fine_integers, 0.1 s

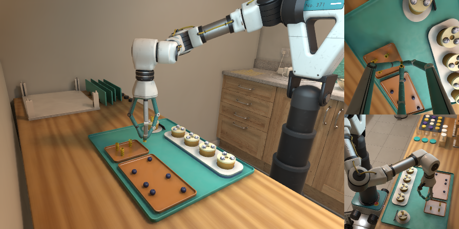R 556 -269 59, 1 0 -100, -59 81 0, 8, tips 0 -10 199, 9 5 199, -9 5 200. Base. Camera 901 371 414, -55 -76 -35, -82 57 4
55630,-26856,5919,-9751,29810,-37,759,0,-1047,19925,855,490,19935,-892,506,19970,0,0,0

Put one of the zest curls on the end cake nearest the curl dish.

48933,-27682,7718,-9770,29860,6,0,0,-655,19806,311,226,19725,-333,164,19751,1,-7,1
